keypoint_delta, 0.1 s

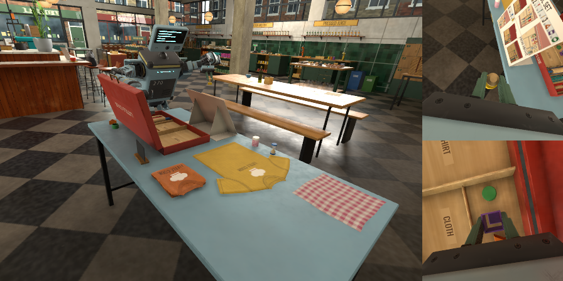R -398 538 1388, 22 93 -28, -77 -1 -64, 37. L 2 298 1939, 23 74 -63, -94 0 -33, 25. Base. Camera 588, 2 41 91, 100 -4 0

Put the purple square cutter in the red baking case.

R500501500488500489511500509 L500500500513500505487500496 B500500500
